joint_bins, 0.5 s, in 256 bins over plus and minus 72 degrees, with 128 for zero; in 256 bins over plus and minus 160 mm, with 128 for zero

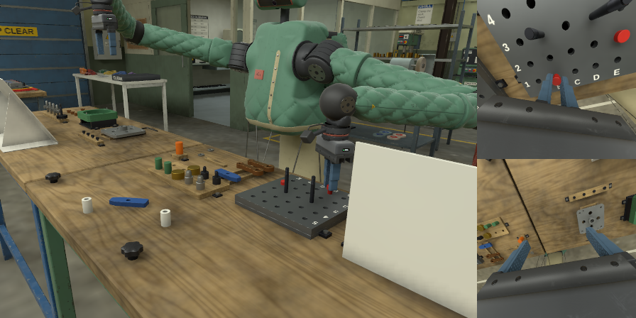R joints 107 48 -85 104 -75 104 -122, 737 -228 363, 0 0 -100, 0 -100 0, 110. L joints -35 75 35 124 79 -96 -3, 502 601 53, 0 0 -100, -46 -89 0, 16. Torso joints 664. Base. Camera 1212 1075 382, -61 -73 -31, -77 64 1

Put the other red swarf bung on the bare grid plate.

128 128 128 128 128 128 128 255 128 128 126 128 127 130 128 1 128 128 128 128
